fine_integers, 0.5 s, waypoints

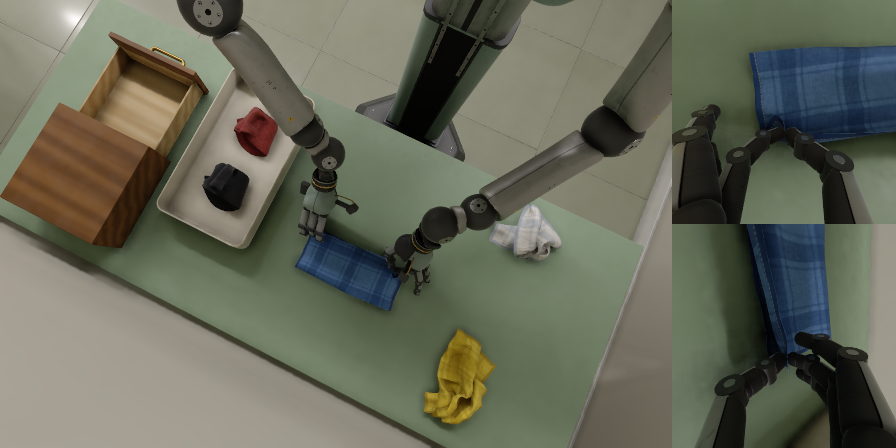R 536 -106 804, 62 16 -77, 78 -5 62, 0, tips 0 -6 142, 23 21 147, 0 11 144, -23 21 147. L 533 122 808, 43 -7 -90, -12 -99 2, 0, tips 0 10 145, 23 -78 145, 0 -6 148, -23 -87 141. Base. Camera 622 -5 1783, -12 -6 -99, -46 89 0
53559,-10596,80409,18857,18923,8321,0,0,-582,14221,2303,2110,14674,0,1074,14393,-2303,2089,14677,53258,12200,80829,30109,-1755,6949,0,0,958,14477,2303,-7790,14525,0,-557,14759,-2303,-8700,14135,0,0,0

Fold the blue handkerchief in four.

53799,-10634,80327,18857,18924,8324,0,0,370,13769,2303,2158,14656,0,-386,13733,-2303,2080,14682,53430,12200,80756,31385,-1333,7138,0,0,-1263,13288,2303,-7785,14530,0,2989,12424,-2303,-8900,13934,85,-10,-3
